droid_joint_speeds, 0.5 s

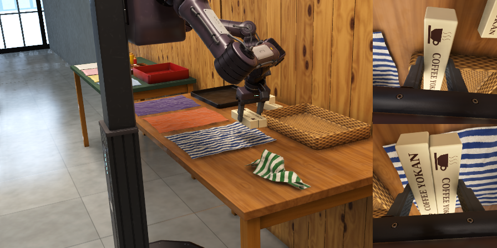R joints 18 44 -44 109 -73 -31 33, 351 -113 106, 0 34 -94, -100 0 0, 63. L joints 53 35 -66 68 -68 -10 24, 541 154 105, 3 -34 -94, 100 7 1, 32. Torso joints 879. Base. Camera -350 -1521 588, 29 91 -30, 94 -33 -6

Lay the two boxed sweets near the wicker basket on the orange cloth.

[0.00, 0.00, 0.00, 0.00, 0.00, 0.00, 0.00, 0.45, 0.00, 0.00, 0.00, 0.00, 0.00, 0.00, 0.00, 0.74, 0.000, 0.008, 0.021, 0.025]
